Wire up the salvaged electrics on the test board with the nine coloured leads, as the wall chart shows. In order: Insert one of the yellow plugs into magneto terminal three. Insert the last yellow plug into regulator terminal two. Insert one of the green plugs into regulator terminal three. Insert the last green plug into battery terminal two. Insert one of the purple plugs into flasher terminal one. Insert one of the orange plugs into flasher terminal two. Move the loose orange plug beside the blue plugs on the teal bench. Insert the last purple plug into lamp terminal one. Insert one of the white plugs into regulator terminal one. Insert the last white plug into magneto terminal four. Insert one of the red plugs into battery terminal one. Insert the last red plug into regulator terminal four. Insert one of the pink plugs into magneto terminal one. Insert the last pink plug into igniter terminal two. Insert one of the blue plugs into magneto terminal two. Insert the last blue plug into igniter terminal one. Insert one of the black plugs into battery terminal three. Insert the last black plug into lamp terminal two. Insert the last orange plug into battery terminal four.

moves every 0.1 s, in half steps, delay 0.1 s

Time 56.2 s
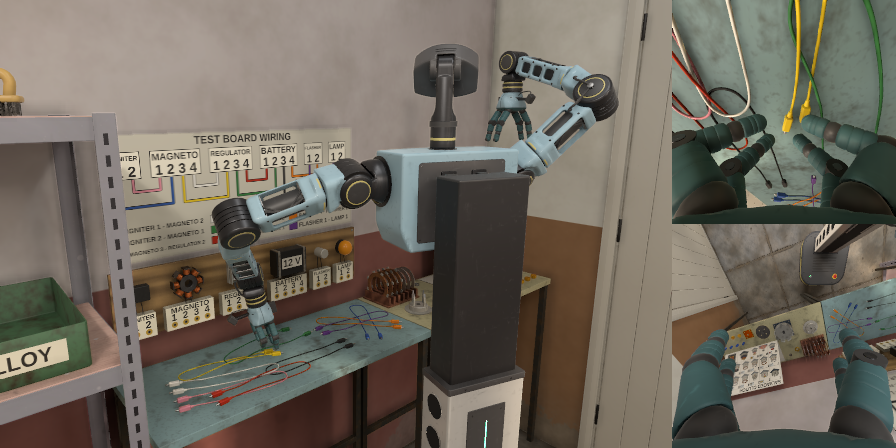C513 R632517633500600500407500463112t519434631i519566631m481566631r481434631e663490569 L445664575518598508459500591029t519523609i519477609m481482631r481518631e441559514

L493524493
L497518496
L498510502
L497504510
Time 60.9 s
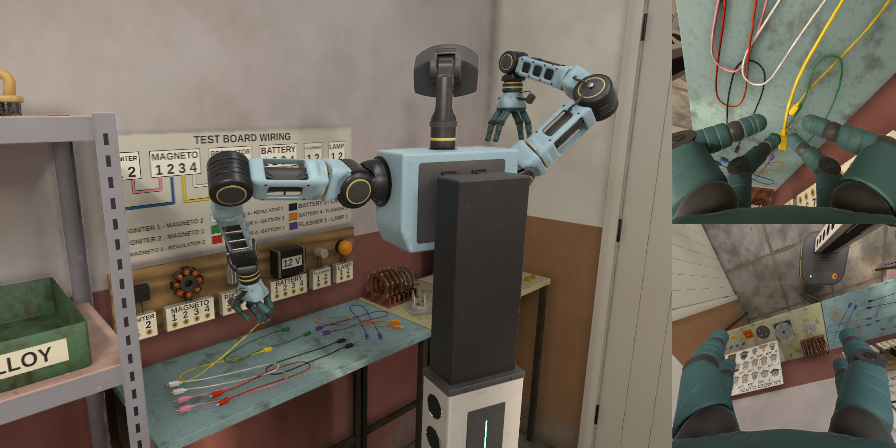C513 R632517633500600500407500463112t519434631i519566631m481566631r481434631e663490569 L440639568509597520410499543029t519523609i519477609m481489633r481511633e440532505

L462472449504420499500
L456484450504420499500
L451496455504420499500
L444504463504420501500
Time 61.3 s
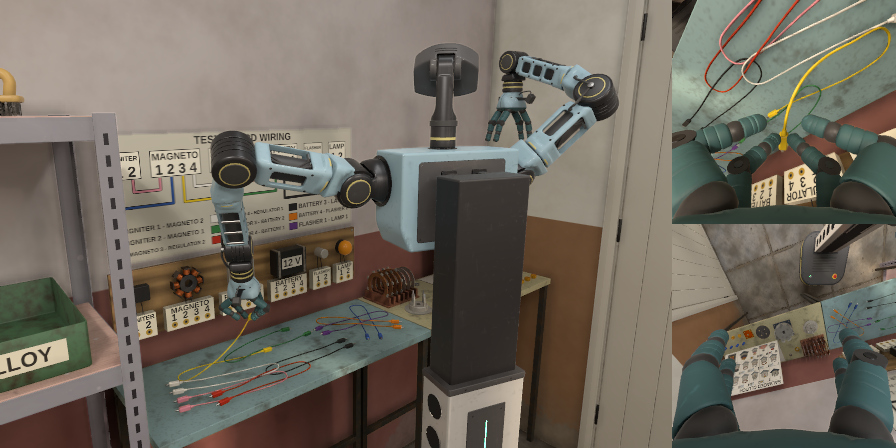C513 R632517633500600500407500463112t519434631i519566631m481566631r481434631e663490569 L433635559499597525400500495029t519523609i519477609m481489633r481511633e444520501

L437510476502422500500
L430514493502422500500
L422520514502424502500
L417526534504430502500
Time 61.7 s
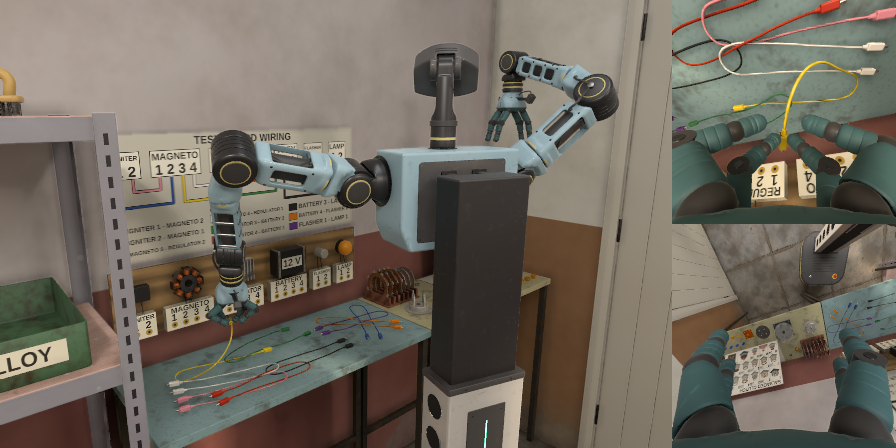C513 R632517633500600500407500463112t519434631i519566631m481566631r481434631e663490569 L422637557488596524411500454029t519523609i519477609m481489633r481511633e443523501

L418528546502444502500
L423526551502460502500
L440520543
L457514533
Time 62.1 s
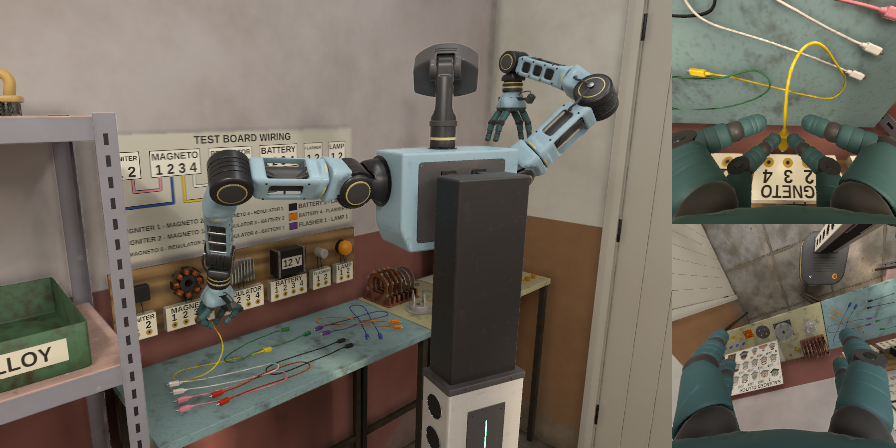C513 R632517633500600500407500463112t519434631i519566631m481566631r481434631e663490569 L409642564482596520426500433029t519523609i519477609m481489633r481511633e440534504

L475508519
L489504511
L496500503
hold
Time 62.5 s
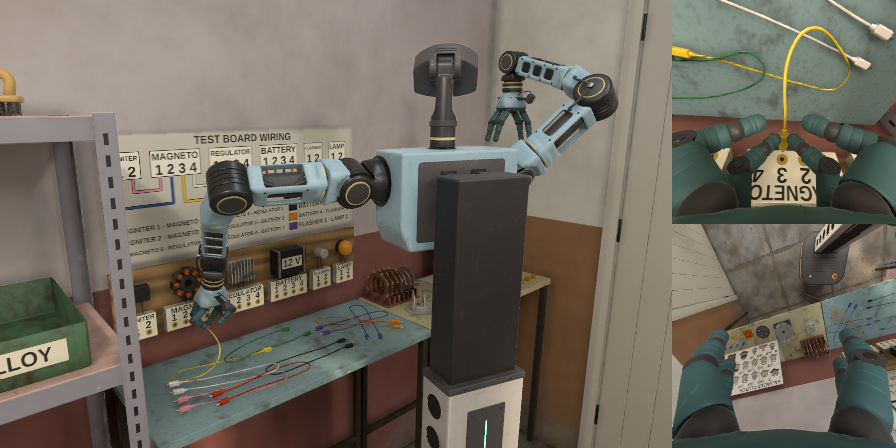C513 R632517633500600500407500463112t519434631i519566631m481566631r481434631e663490569 L406643567481596520427500432029t519523609i519477609m481489633r481511633e440537505

hold
hold
L500498502
L498498504498500498500
L493496507
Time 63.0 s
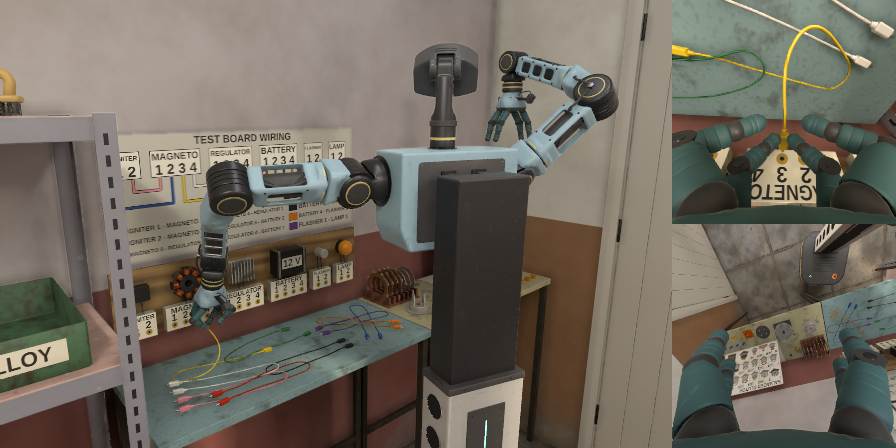C513 R632517633500600500407500463112t519434631i519566631m481566631r481434631e663490569 L405643567481596520427500432029t519523609i519477609m481489633r481511633e440537506

L491496509496502498500
L488494513496502498500
L488494515497504496500
L488496515
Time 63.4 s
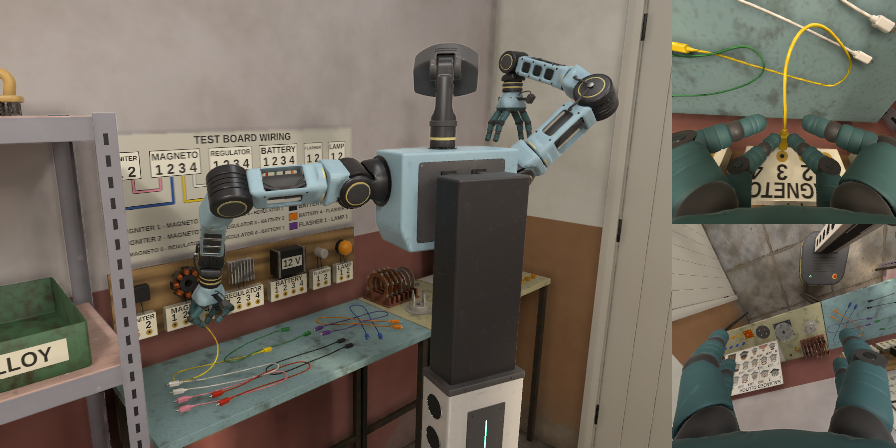C513 R632517633500600500407500463112t519434631i519566631m481566631r481434631e663490569 L404642569483597518426500433029t519523609i519477609m481489633r481511633e439540507

L488498513
L491498511
L493498509
L493498509
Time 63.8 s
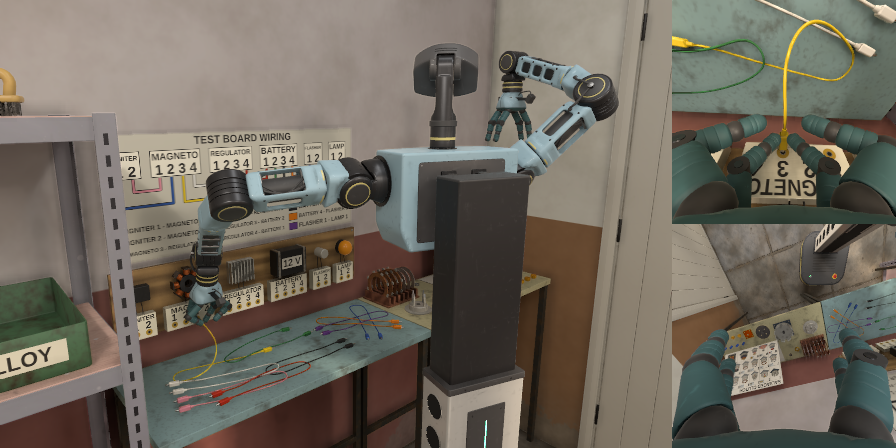C513 R632517633500600500407500463112t519434631i519566631m481566631r481434631e663490569 L402642571485597518425501433029t519523609i519477609m481489633r481511633e439542508

L493500509
hold
L498502504m500497500r500502500
hold
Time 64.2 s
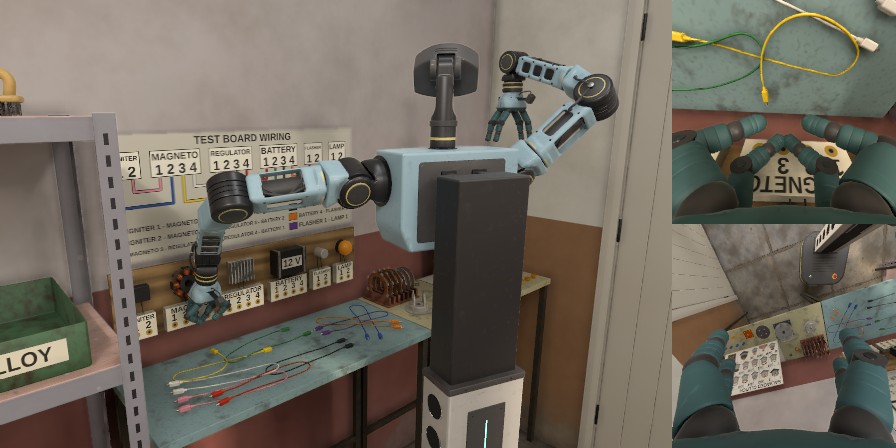C513 R631517633500600500407500463112t519434631i519566631m481566631r481434631e663490569 L401642572485597518425501433029t519523609i519477609m481494631r481506631e439543508

Lm500498500
Lr500501500
hold
hold
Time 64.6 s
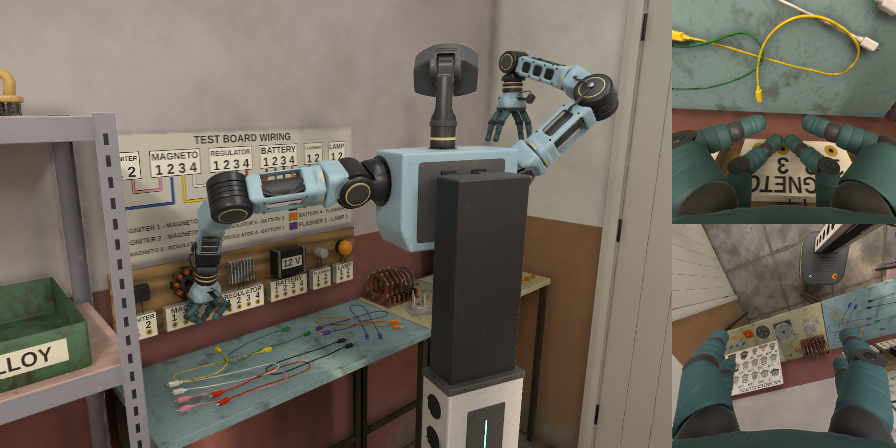C513 R632517633500600500407500463112t519434631i519566631m481566631r481434631e663490569 L401642572485597518425501433029t519523609i519477609m481492631r481508631e439543508

L504500497
L507498491
L514498484
L519498478
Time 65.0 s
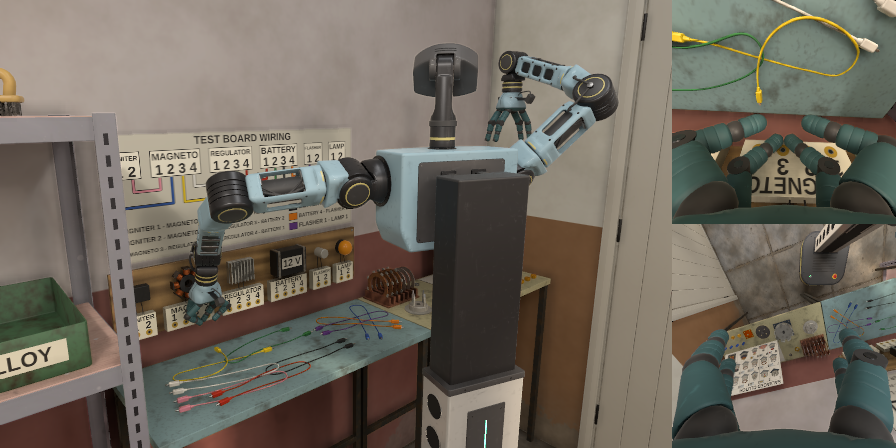C513 R631517633500600500407500463112t519434631i519566631m481566631r481434631e663490569 L402642571484597518425500433029t519523609i519477609m481492631r481508631e439542508

L521498476
L519498476
L516498482
L512500485
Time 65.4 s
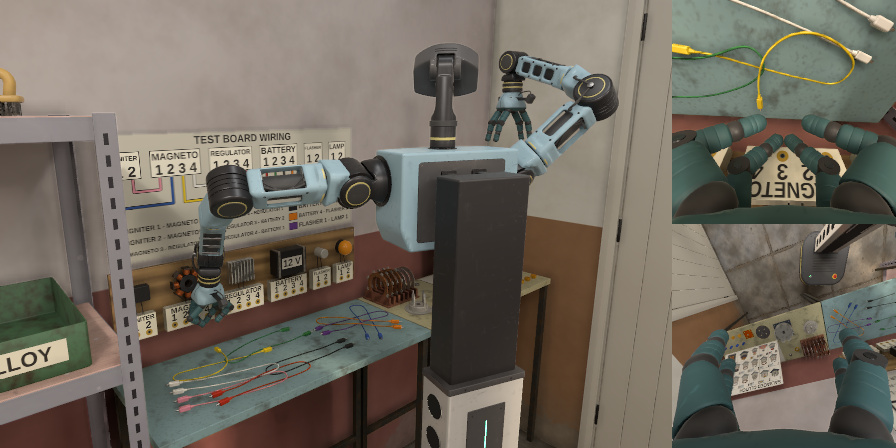C513 R632517633500600500407500463112t519434631i519566631m481566631r481434631e663490569 L404642568484597518425500433029t519523609i519477609m481492631r481508631e439539507

L507500491
hold
hold
L502498498
L502498498
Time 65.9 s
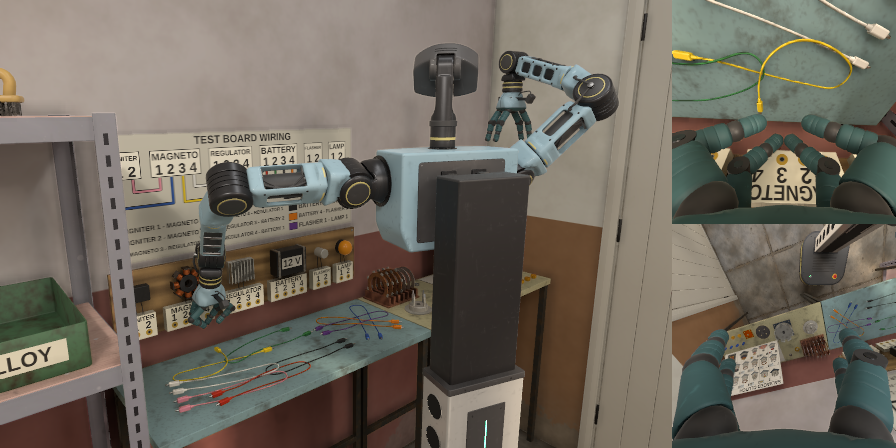C513 R632517633500600500407500463112t519434631i519566631m481566631r481434631e663490569 L405642567485597518425501433029t519523609i519477609m481492631r481508631e439538506

hold
hold
Lm500490500r500510500
hold
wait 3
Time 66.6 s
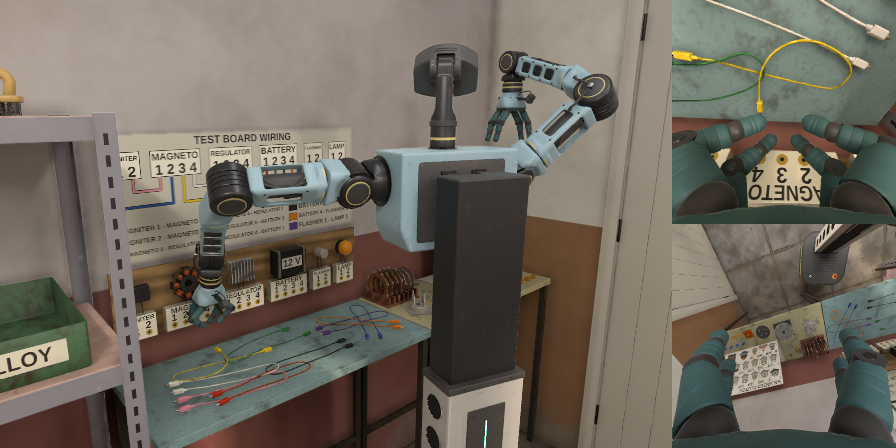C513 R632517633500600500407500463112t519434631i519566631m481566631r481434631e663490569 L405642567485597518425501433029t519523609i519477609m481483631r481517631e440538506

hold
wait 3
L505508507
L510520515504502502500
L516540530509504507500
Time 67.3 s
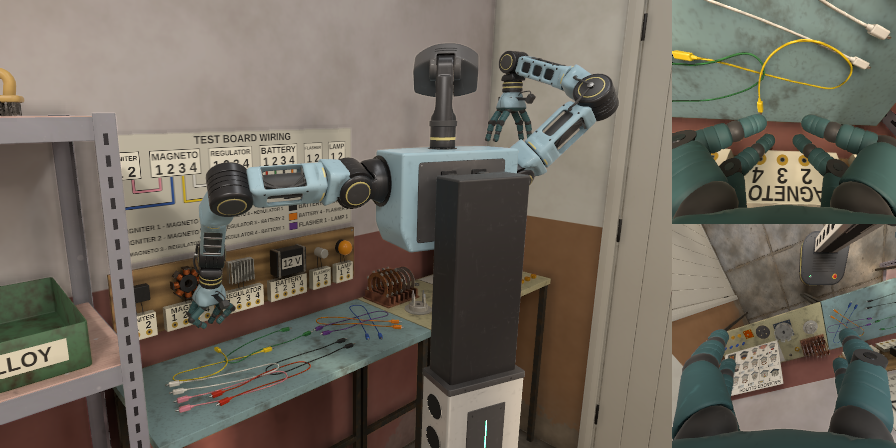C513 R632517633500600500407500463112t519434631i519566631m481566631r481434631e663490569 L406643567484597518425501433029t519523609i519477609m481482631r481518631e439538506

L523558543513508512500
L526566552514508514500
L528564552513508512500
L525550543
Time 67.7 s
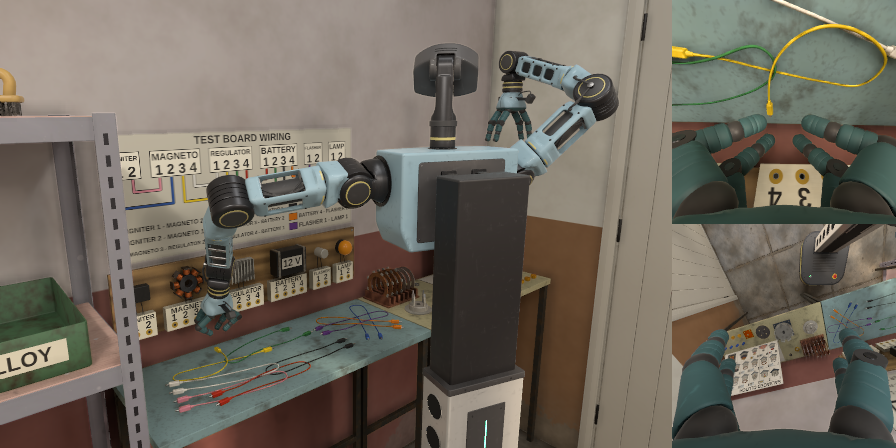C513 R632517633500600500407500463112t519434631i519566631m481566631r481434631e663490569 L409653575479595525423500437029t519523609i519477609m481482631r481518631e439547509

L518536533
L512520518
L507510509
hold
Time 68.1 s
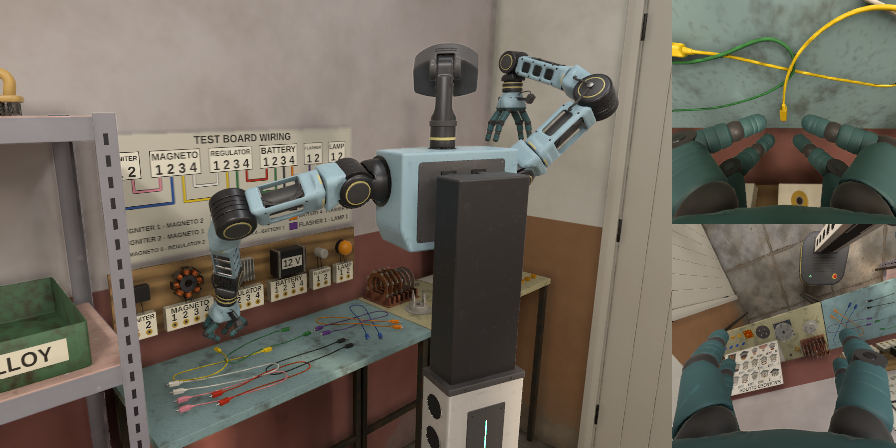C513 R632517633500600500407500463112t519434631i519566631m481566631r481434631e663490569 L411658579478594527422500438029t519523609i519477609m481482631r481518631e439553512

hold
hold
L500504500
L500510500
L500522502
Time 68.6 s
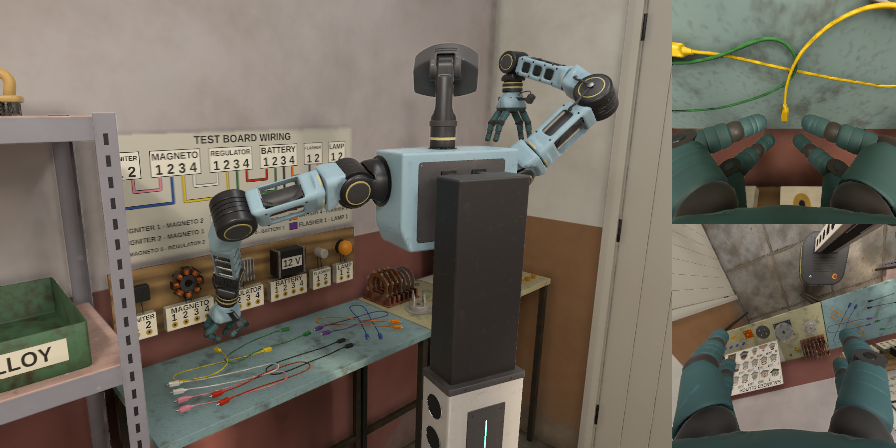C513 R632517633500600500407500463112t519434631i519566631m481566631r481434631e663490569 L411658580478594527422500438029t519523609i519477609m481482631r481518631e440554512

L500530502
L500542502
L500546502
L500546500
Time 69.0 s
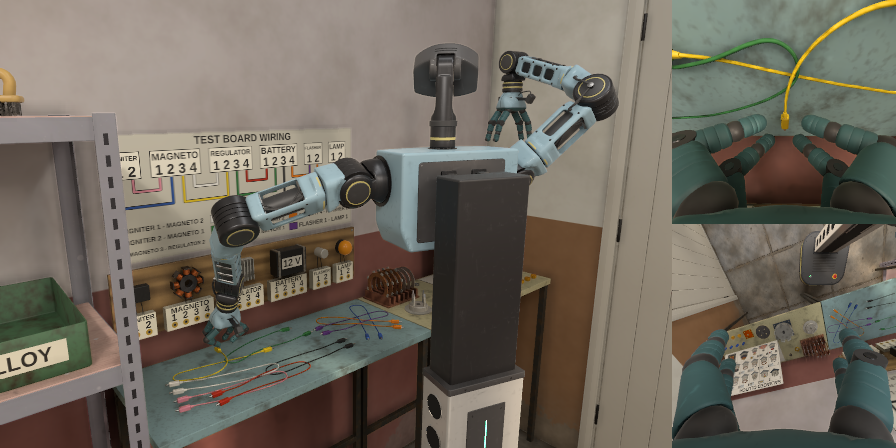C513 R632517633500600500407500463112t519434631i519566631m481566631r481434631e663490569 L411663580479594527422500438029t519523609i519477609m481482631r481518631e440557514

L500538500
L500528498502500502500
L502520500
hold
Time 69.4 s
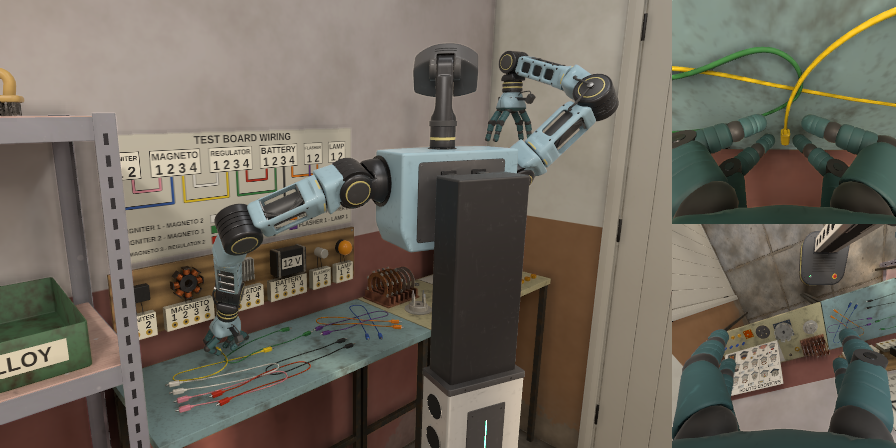C513 R632517633500600500407500463112t519434631i519566631m481566631r481434631e663490569 L411669580478594528422500438029t519523609i519477609m481482631r481518631e441562516

hold
L500500498
L500500498
hold
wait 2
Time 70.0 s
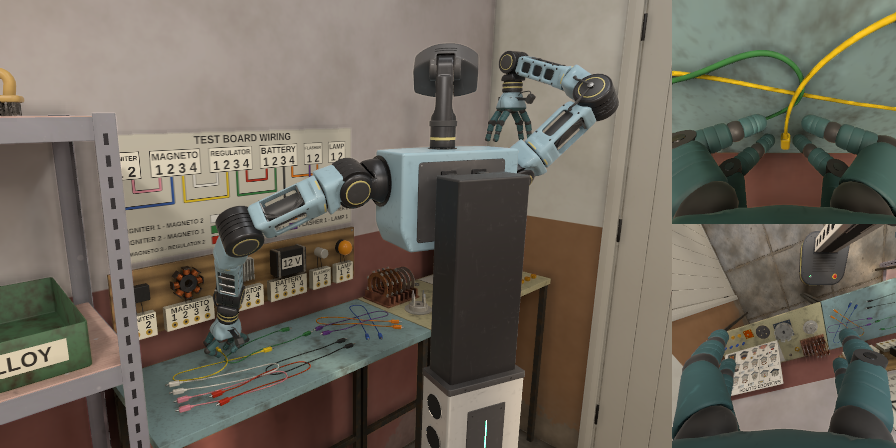C513 R632517633500600500407500463112t519434631i519566631m481566631r481434631e663490569 L411671581478593528422500438029t519523609i519477609m481482631r481518631e442563516

hold
L500498498498498500500
L500500498
L500502500
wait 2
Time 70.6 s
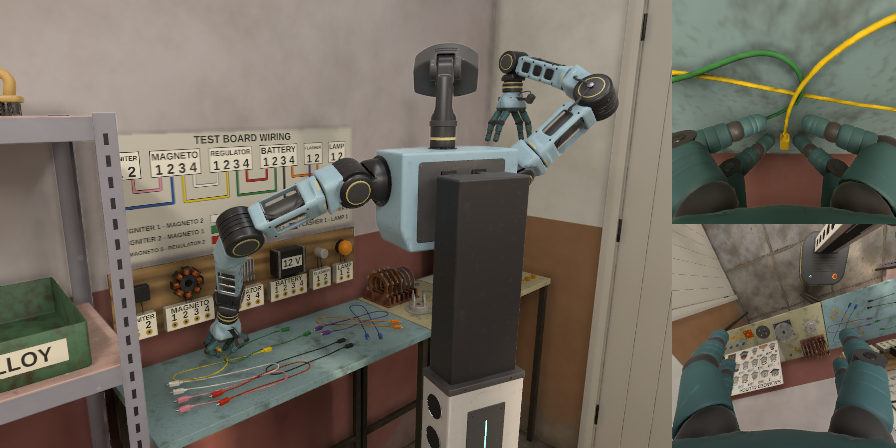C513 R632517633500600500407500463112t519434631i519566631m481566631r481434631e663490569 L411671581478594527422500437029t519523609i519477609m481482631r481518631e442564517

hold
Lm500499501r500501501
Lm500498501
hold
Lm500497501
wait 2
L500500498
L500498500
hold
L500496500m500500499r500500499
L500496500m500501499
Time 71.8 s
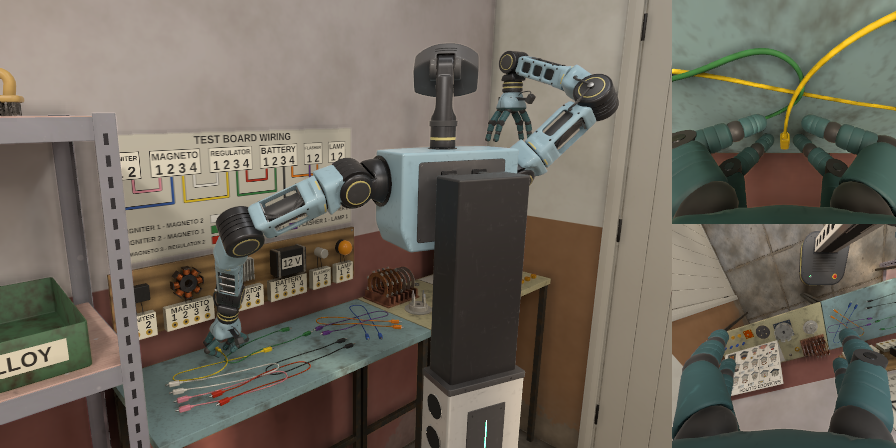C513 R632517633500600500407500463112t519434631i519566631m481566631r481434631e663490569 L411671581478594527422500437029t519523609i519477609m481481632r481518632e442563517

Lm500502499
L500498500m500501500
hold
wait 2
Lm500510500r500491501
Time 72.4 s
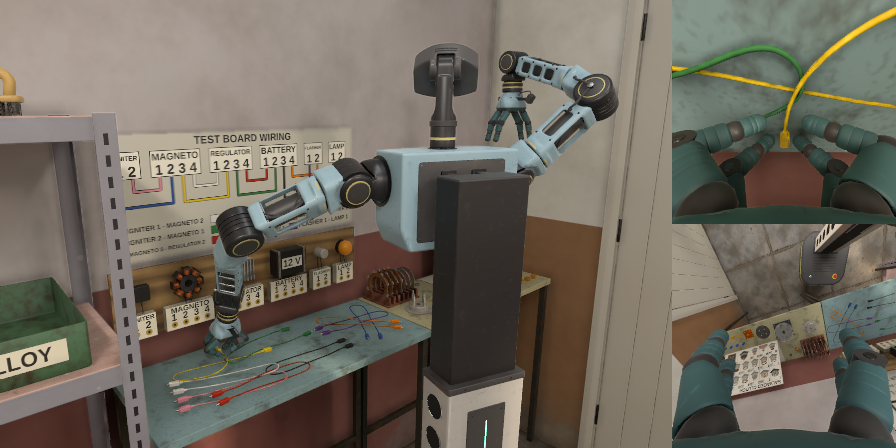C513 R632517633500600500407500463112t519434631i519566631m481566631r481434631e663490569 L410670581478594527422500437029t519523609i519477609m481482631r481518630e442563517

hold
Lr500491500
Lm500506500r500493500
Lm500509499r500490498
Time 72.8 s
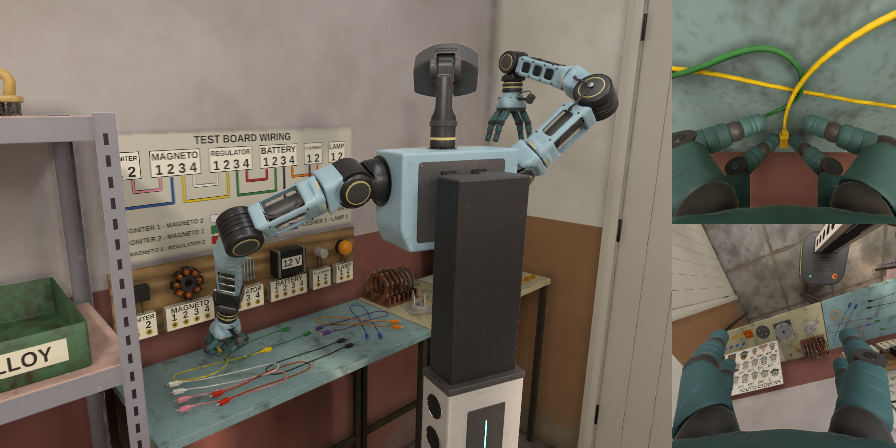C513 R632517633500600500407500463112t519434631i519566631m481566631r481434631e663490569 L410670581478594527422500437029t519523609i519477609m481488632r481512632e442563517

Lm500512497r500486496
Lm500515495r500484494
Lm500518492r500482492
hold
hold
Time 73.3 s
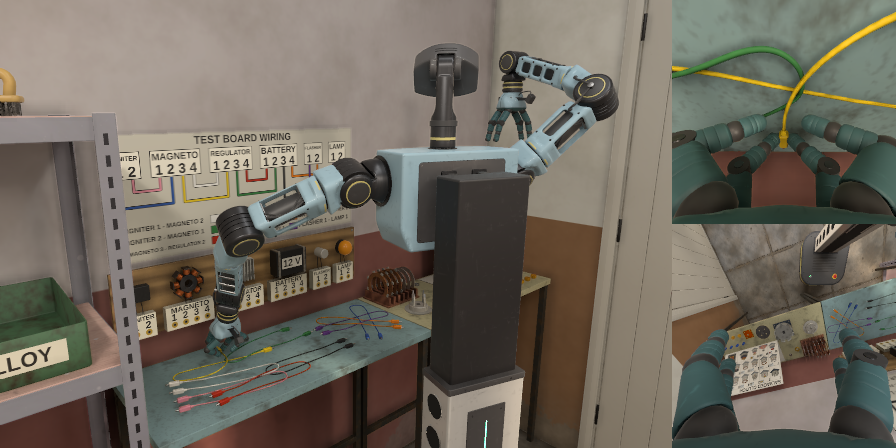C513 R632517633500600500407500463112t519434631i519566631m481566631r481434631e663490569 L410670581478594527422500437029t519523609i519477609m481489633r481511633e442563517

L507490493
L512478483
L522456471
L530434457
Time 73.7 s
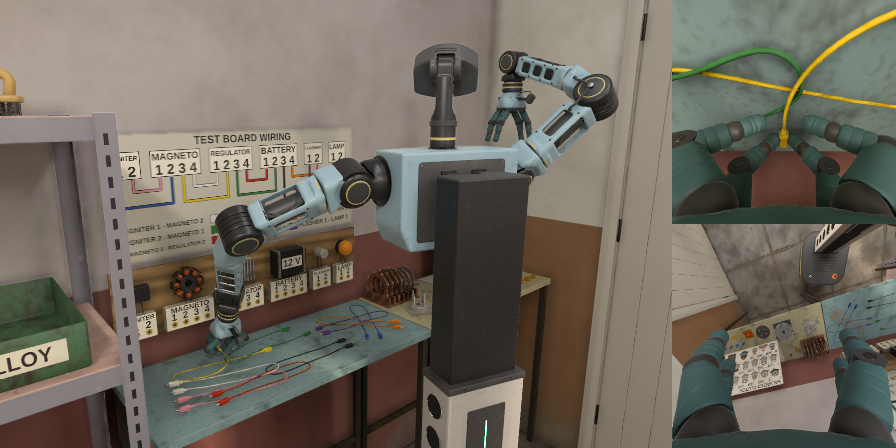C513 R632517633500600500407500463112t519434631i519566631m481566631r481434631e663490569 L411669580478594527422500437029t519523609i519477609m481489633r481511633e441562516

L534414442502498500500
L531400431502496500500
L515394429502496500500
L494398435502496500500
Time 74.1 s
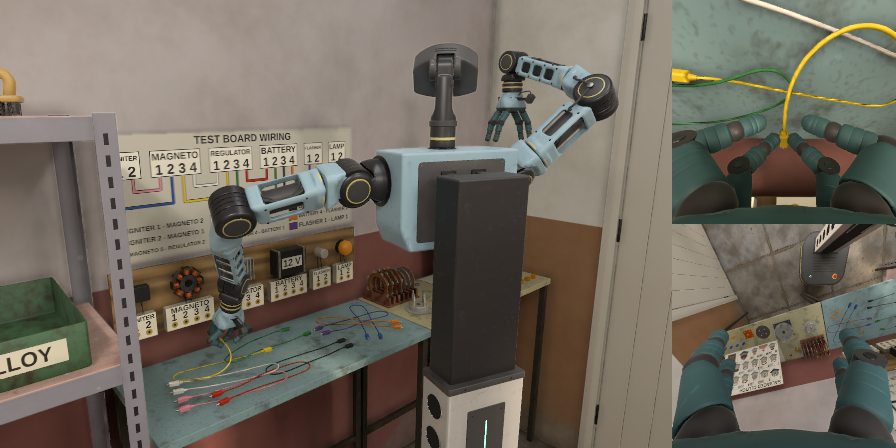C513 R632517633500600500407500463112t519434631i519566631m481566631r481434631e663490569 L415655571476593527423500436029t519523609i519477609m481489633r481511633e439543507

L465422459
L445454485
L445480505
L454494512
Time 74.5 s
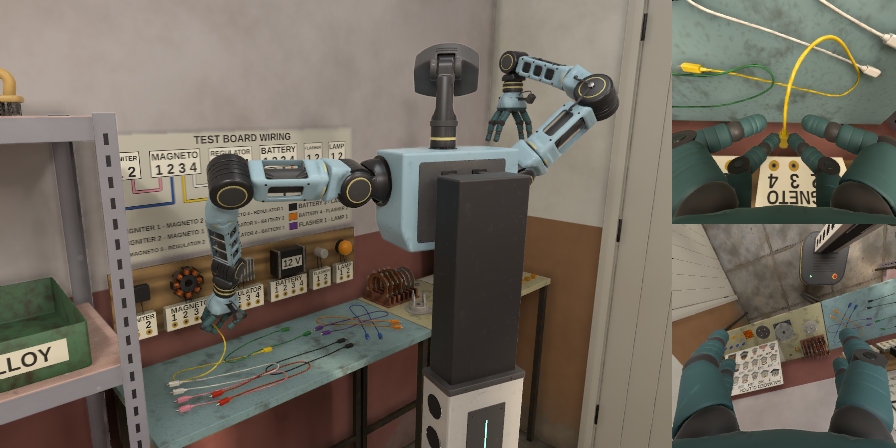C513 R632517633500600500407500463112t519434631i519566631m481566631r481434631e663490569 L410644565476593528424500435029t519523609i519477609m481489633r481511633e440533505

L470498510
L485500504
hold
hold
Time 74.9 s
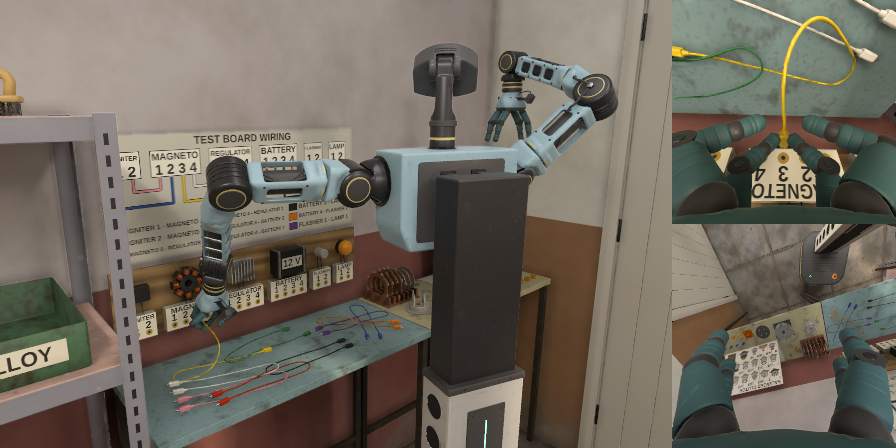C513 R631517633500600500407500463112t519434631i519566631m481566631r481434631e663490569 L405644567476593528424500435029t519523609i519477609m481489633r481511633e440535506

hold
hold
L498496504
L495494507
L493492511
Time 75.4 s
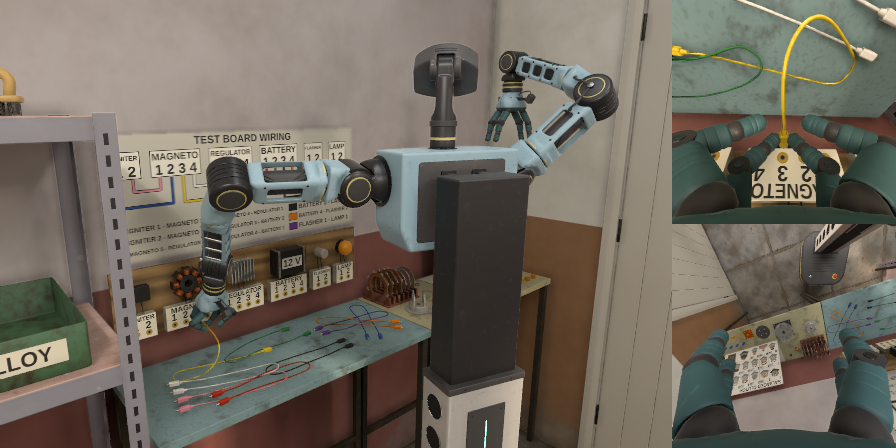C513 R632517633500600500407500463112t519434631i519566631m481566631r481434631e663490569 L405644567476593528424500435029t519523609i519477609m481489633r481511633e440535506

L493492511500500498500
L490494513
L488494513
L488496515
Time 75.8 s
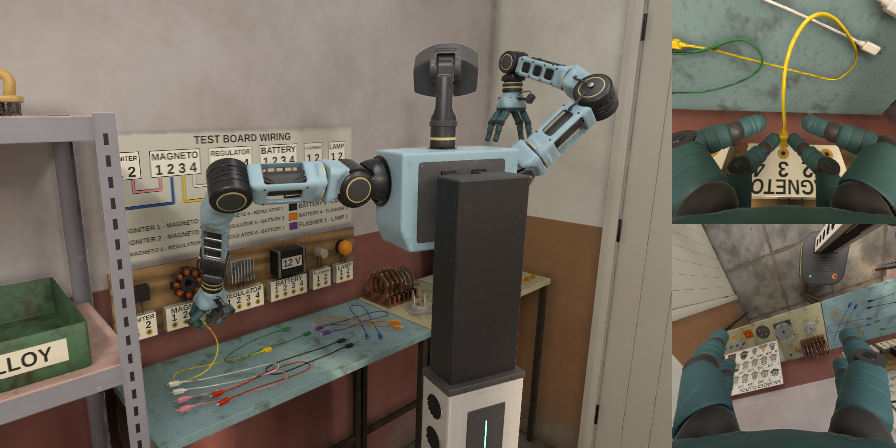C513 R632517633500600500407500463112t519434631i519566631m481566631r481434631e663490569 L404643569477593528424501435029t519523609i519477609m481489633r481511633e439536506

L490496513
L491498511
L493498509
L495500507
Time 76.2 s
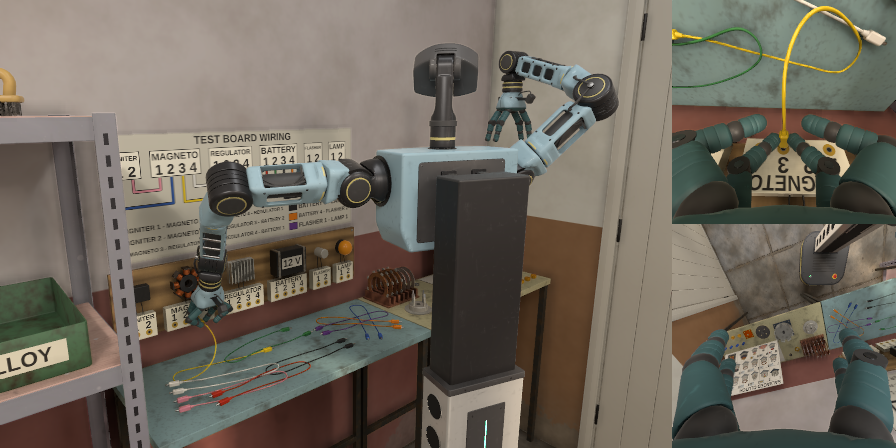C513 R632517633500600500407500463112t519434631i519566631m481566631r481434631e663490569 L402643571477593528424501435029t519523609i519477609m481489633r481511633e439538507

L495500505
hold
L498500504
L498500504
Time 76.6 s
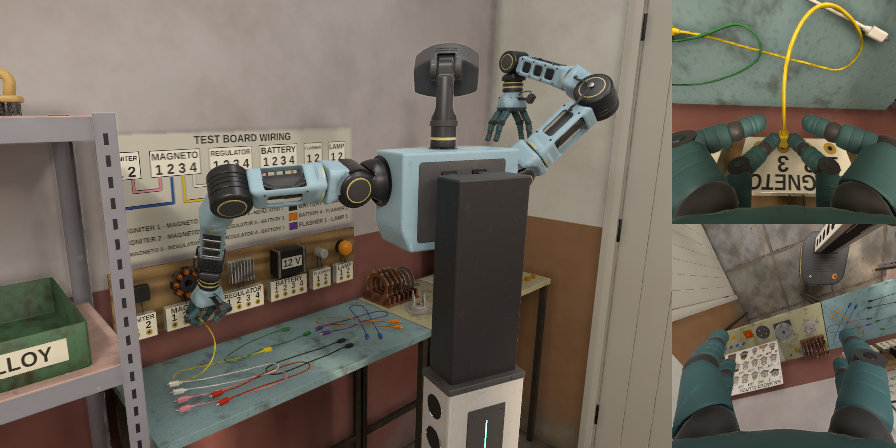C513 R632517633500600500407500463112t519434631i519566631m481566631r481434631e663490569 L401643571477593528424501435029t519523609i519477609m481489633r481511633e439539507

hold
hold
L502500498
L505498495
L507498495
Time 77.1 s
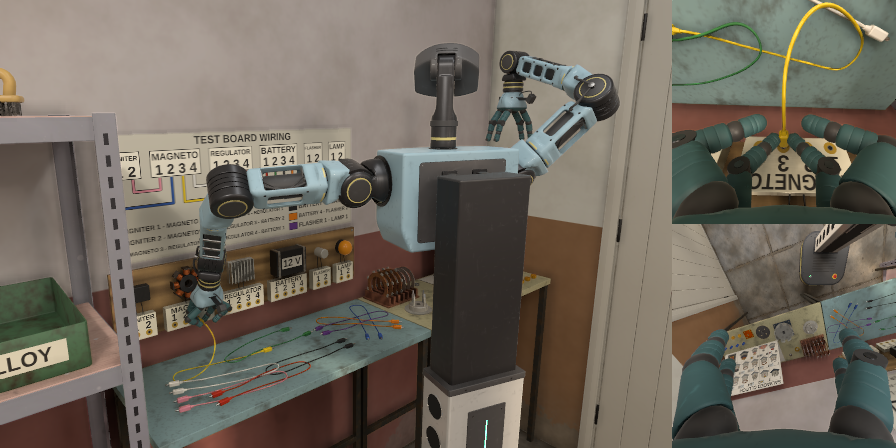C513 R632517633500600500407500463112t519434631i519566631m481566631r481434631e663490569 L401642572477593528424501435029t519523609i519477609m481489633r481511633e439539507

hold
L504498501
L499498504
L497500506
